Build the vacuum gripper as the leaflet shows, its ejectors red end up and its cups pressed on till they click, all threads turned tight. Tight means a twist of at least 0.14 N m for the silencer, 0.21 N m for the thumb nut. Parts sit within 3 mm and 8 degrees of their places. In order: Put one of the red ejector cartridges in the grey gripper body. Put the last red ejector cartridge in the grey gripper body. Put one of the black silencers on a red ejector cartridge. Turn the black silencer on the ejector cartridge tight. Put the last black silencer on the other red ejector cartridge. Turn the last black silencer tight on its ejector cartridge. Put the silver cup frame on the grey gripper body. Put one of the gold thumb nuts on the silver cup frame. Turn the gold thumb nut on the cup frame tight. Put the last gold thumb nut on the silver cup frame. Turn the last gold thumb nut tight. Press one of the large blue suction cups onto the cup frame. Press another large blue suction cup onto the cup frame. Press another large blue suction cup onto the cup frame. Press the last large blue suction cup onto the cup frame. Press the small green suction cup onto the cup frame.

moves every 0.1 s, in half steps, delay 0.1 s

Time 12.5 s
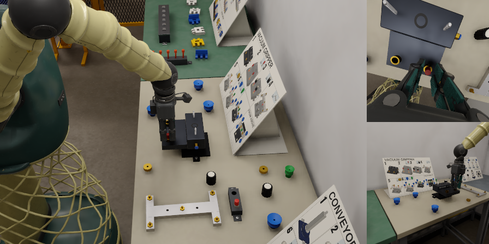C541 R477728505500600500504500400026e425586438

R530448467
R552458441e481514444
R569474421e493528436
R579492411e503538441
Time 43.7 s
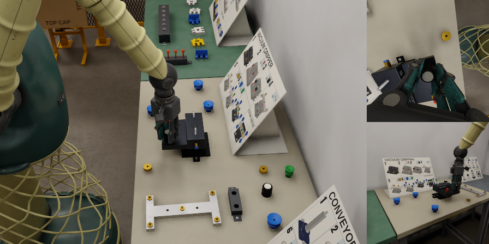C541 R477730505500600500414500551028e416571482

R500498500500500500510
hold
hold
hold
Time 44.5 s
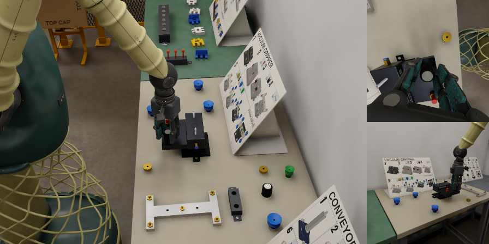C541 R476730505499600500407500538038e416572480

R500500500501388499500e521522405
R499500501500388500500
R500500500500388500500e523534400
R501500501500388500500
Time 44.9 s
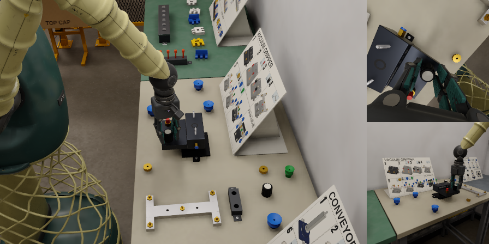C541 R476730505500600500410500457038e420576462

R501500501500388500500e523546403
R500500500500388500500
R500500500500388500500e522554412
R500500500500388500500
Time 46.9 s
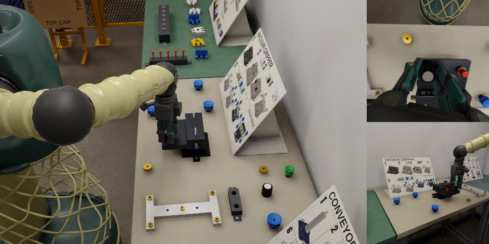C541 R476731505499600500513501599038e436625403

R500500500500398500500
R500500500500398500500e505526487
R500500503500396500500
R500500500500398500462e505528487
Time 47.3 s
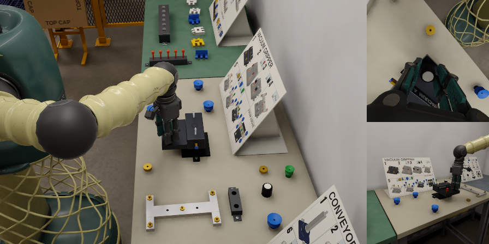C541 R476731505499600500440500580038e437631400

R500500500500424500500
R500500500500464500500
hold
hold
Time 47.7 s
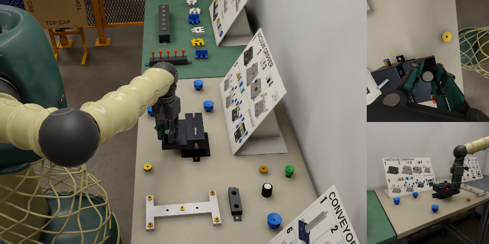C541 R476731505499600500411499546028e437634399

hold
R500500500500544500500e498492504
R500500500500588500500
R500500500500606500500e495474513
R500500500500606500500
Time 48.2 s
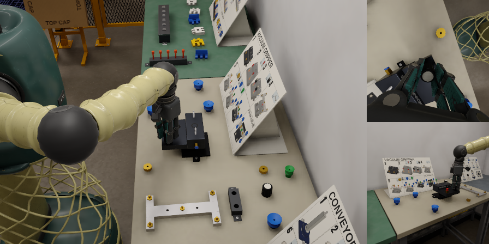C541 R476731505499600500430500572028e437632400

R500500500500606500500e495476513
R500500500500606500500
R500500500500606500500e495472515
R500500500500604500500
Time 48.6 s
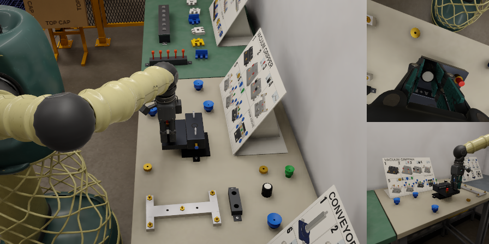C541 R476731505499600500502500600028e436626402

R500500500500604500500e495470518
R500500500500606500500
R500500500500606500500e493468520
R499500501500606500500
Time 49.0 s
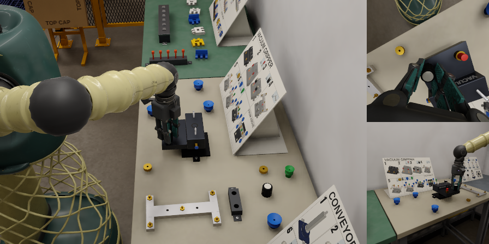C541 R476731505499600500572501569028e434619406

R500500503500606500500e493464525
R499500501500606500500
R499500501500608500500e490458534
R499500501500610500500
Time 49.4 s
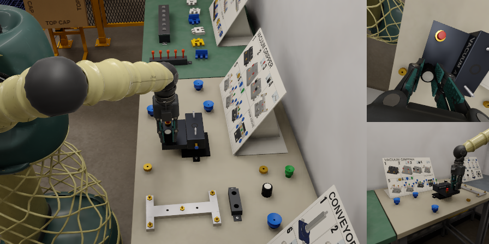C541 R476731505500600500600500497028e433611412

R499500501500610500500e488454541
R499500501500612500500
R500500503500614500500e486450550
R500500503500616500500
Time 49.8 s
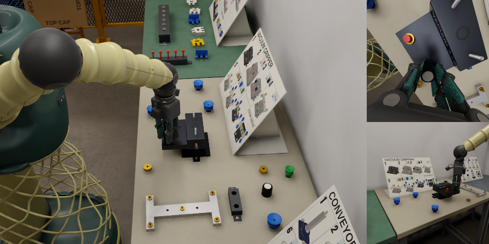C541 R476731505500600500566500425028e430601421

R499500501500616500500e483446564
R499500501500616500500
R499500501501616501500e481448577
R499500501500614500500
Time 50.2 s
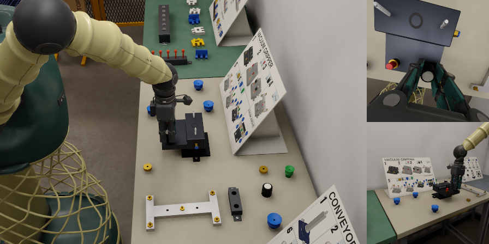C541 R477731505500600500485500401028e427589435

R499500501500614500500e479452587
R499500501500616500500
R499500501500616500500e477462597
R499500501500606500500
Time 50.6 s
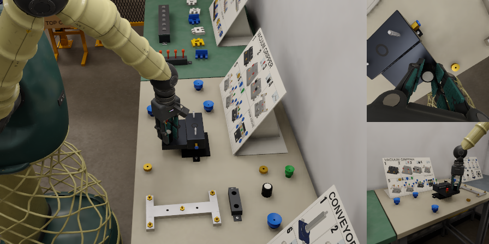C541 R477731505500600500415500447028e422579454

R499500501499592501500
R499500501499574501500e489484562
R499500501500558500500
R499500501500542500500
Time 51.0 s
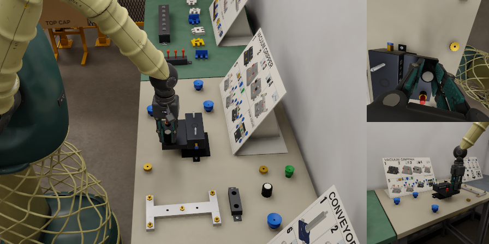C541 R477731505500600500401500514028e418573470

R499500501499530501500
R499500501499518501500
R499500501500508500500
hold
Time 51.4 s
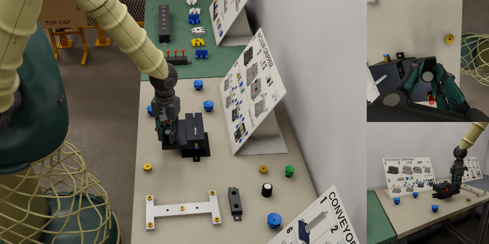C541 R477731505500600500407500537028e417572476

hold
R499500501500508500500
R499500501500516500500
R499500501499512501500
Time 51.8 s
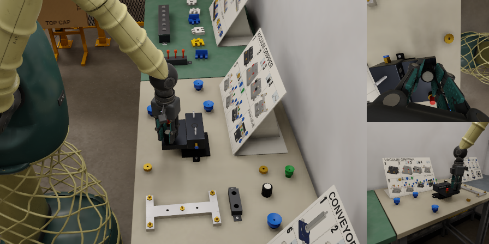C541 R477731505500600500408500540028e417572477

hold
hold
R499500501500502500514
hold
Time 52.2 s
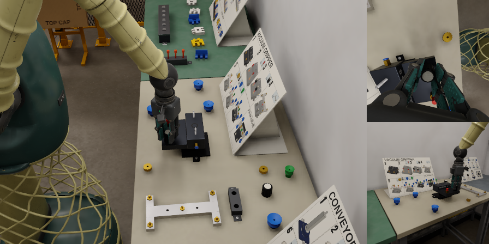C541 R477731505500600500411500545028e417572479

R500500500
hold
R500496500500496500500
R500476500500482500500e487494471
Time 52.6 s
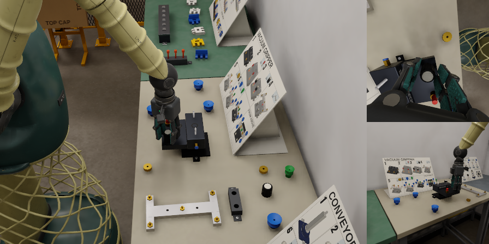C541 R477731505500600500411500546042e417572479

R501456499500466500510e477488448
R515446489500456500500e479492433
R532452482500448500500e492504420
R555464468499432501500e514524400
